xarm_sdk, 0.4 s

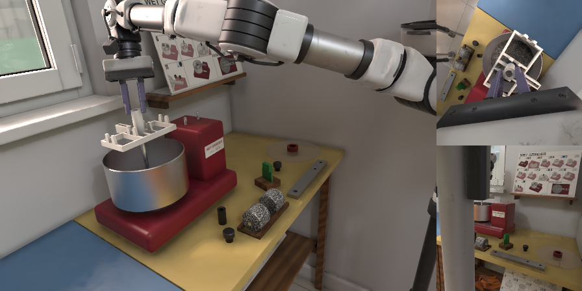R 868 35 322, -12 24 -96, 90 43 0, 25. Base. Camera 447 638 498, 31 -87 -38, -95 -30 -8
arm.set_servo_cartesian([868.3, 35.1, 322.3, -179.8, -15.6, 115.3])
arm.set_gripper_position(191)
base.move(0.0, 0.0, 0.0)

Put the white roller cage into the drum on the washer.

arm.set_servo_cartesian([868.2, 35.3, 281.8, -179.8, -15.5, 115.5])
arm.set_gripper_position(0)
